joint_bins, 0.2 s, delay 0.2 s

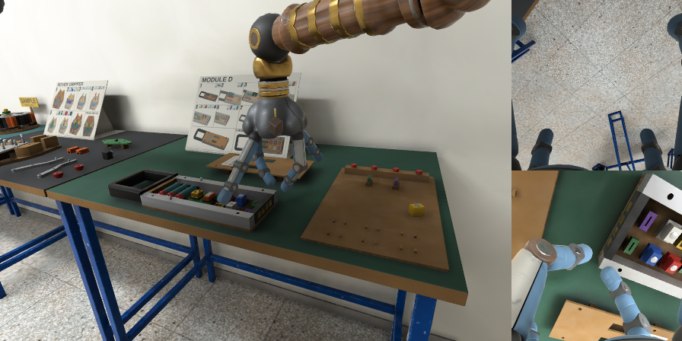R joints 66 65 -113 119 57 -85 -7, 514 -254 59, 0 -1 -100, 39 92 -1, 23, tips 0 -21 178, 144 0 160, 0 21 178, -145 0 158. L joints 31 76 89 92 -76 -91 -32, 249 868 217, 0 0 -100, 0 -100 0, 195, tips 0 110 179, 110 0 179, 0 -110 179, -110 0 179. Torso joints 459. Base. Camera -25 -467 306, 84 41 -35, 42 -91 -6

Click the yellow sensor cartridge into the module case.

142 129 133 120 132 129 132 30 128 128 128 128 128 128 128 128 128 128 128 128 128 128 128 128 128 128 128 255 128 128 128 128 128 128 128 128 128 128 128 128 128 128 128 128
